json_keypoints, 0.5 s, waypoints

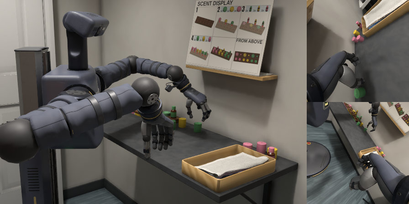R 304 -323 973, 0 0 -100, 39 92 0, 62, tips 15 9 125, 21 85 125, 4 85 126, -13 86 122, -27 88 109. L 542 224 913, 13 20 -97, -83 56 0, 47, tips 15 -16 124, 24 -78 125, 6 -78 125, -10 -41 66, -22 -39 59. Base. Camera 246 -1243 1342, 6 97 -24, 100 -6 1
{"right": {"points": [304.6, -322.5, 1093.2, 288.2, -360.1, 973.2, 320.5, -284.9, 973.2], "thumb": [15.0, 8.5, 124.6], "index": [21.1, 85.4, 125.4], "middle": [4.2, 85.5, 125.5], "ring": [-12.7, 86.0, 121.6], "little": [-27.2, 88.1, 109.2]}, "left": {"points": [525.6, 199.5, 1029.0, 513.9, 242.5, 912.6, 569.4, 204.7, 912.5], "thumb": [14.5, -15.9, 124.1], "index": [23.7, -77.6, 124.9], "middle": [5.8, -78.3, 124.9], "ring": [-10.1, -40.6, 66.2], "little": [-21.7, -38.9, 59.3]}, "base": [0.0, 0.0, 0.000]}

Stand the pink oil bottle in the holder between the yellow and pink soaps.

{"right": {"points": [304.0, -324.1, 1093.2, 287.7, -361.6, 973.1, 320.0, -285.9, 973.3], "thumb": [15.2, 9.7, 124.6], "index": [21.1, 85.6, 125.4], "middle": [4.2, 85.6, 125.6], "ring": [-12.6, 86.2, 121.7], "little": [-27.1, 88.0, 109.2]}, "left": {"points": [526.0, 197.3, 1029.8, 514.6, 240.3, 913.5, 569.4, 202.9, 913.2], "thumb": [14.6, -15.6, 124.1], "index": [23.7, -77.8, 124.9], "middle": [6.8, -77.0, 124.9], "ring": [-10.1, -40.7, 66.3], "little": [-21.4, -38.8, 59.3]}, "base": [0.1, 0.0, -0.157]}
